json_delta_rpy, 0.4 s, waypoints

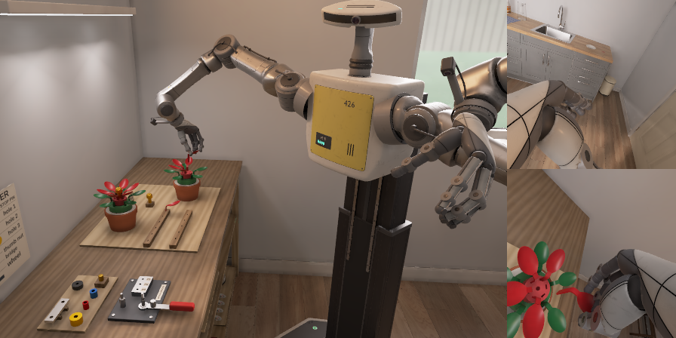R 234 -690 239, -9 35 -93, -88 -46 -9, 15, tips 15 31 135, 25 77 136, 6 48 125, -12 68 132. L 457 450 548, 68 -37 -63, -37 -92 13, 104, tips 9 10 133, 25 -112 135, 6 -113 135, -11 -113 131. Base. Camera 986 729 785, -56 -74 -37, -80 60 2

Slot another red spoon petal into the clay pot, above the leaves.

{"right": {"position": {"x": 0.1, "y": 1.0, "z": -12.6}, "rotation": {"roll": -0.2, "pitch": 0.1, "yaw": 0.2}, "grip": 0.01, "thumb": {"thumb_x": 0.8, "thumb_y": 5.6, "thumb_z": -1.1}, "index": {"index_x": 0.5, "index_y": -2.5, "index_z": -0.7}, "middle": {"middle_x": 0.0, "middle_y": 0.0, "middle_z": 0.1}, "ring": {"ring_x": 0.6, "ring_y": -2.4, "ring_z": -0.9}}, "left": {"position": {"x": -0.4, "y": 0.4, "z": 0.0}, "rotation": {"roll": 0.0, "pitch": -0.1, "yaw": 0.0}}, "base": {"forward": -0.1, "left": 0.0, "turn_left": 0.0}}
